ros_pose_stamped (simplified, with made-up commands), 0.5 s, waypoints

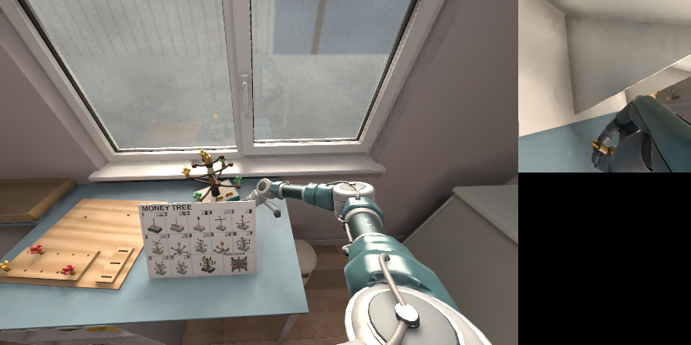R 584 -195 941, 45 15 -88, -25 97 4, 2, tips 15 35 124, 16 59 125, 6 45 63, -10 43 56, -22 41 51. Base. Head -30 40. Camera 128 -48 1616, 66 -38 -64, -50 -87 0
pose: {position: {x: 0.5835, y: -0.1954, z: 0.9413}, orientation: {x: -0.115, y: 0.963, z: 0.049, w: 0.239}}
gripper: {position: 0.0019}
thumb: {thumb_x: 0.0150, thumb_y: 0.0350, thumb_z: 0.1240}
index: {index_x: 0.0157, index_y: 0.0589, index_z: 0.1253}
middle: {middle_x: 0.0065, middle_y: 0.0448, middle_z: 0.0630}
ring: {ring_x: -0.0101, ring_y: 0.0428, ring_z: 0.0557}
little: {little_x: -0.0218, little_y: 0.0415, little_z: 0.0512}
base: {forward: 0.0000, left: 0.0000, turn_left: 0.000}
head: {pan: -0.524, tilt: 0.697}

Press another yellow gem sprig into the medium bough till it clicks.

pose: {position: {x: 0.5332, y: -0.2657, z: 0.9510}, orientation: {x: 0.151, y: 0.963, z: -0.097, w: 0.202}}
gripper: {position: 0.0000}
thumb: {thumb_x: 0.0166, thumb_y: 0.0489, thumb_z: 0.1190}
index: {index_x: 0.0180, index_y: 0.0449, index_z: 0.1204}
middle: {middle_x: 0.0064, middle_y: 0.0448, middle_z: 0.0628}
ring: {ring_x: -0.0103, ring_y: 0.0431, ring_z: 0.0555}
little: {little_x: -0.0212, little_y: 0.0410, little_z: 0.0517}
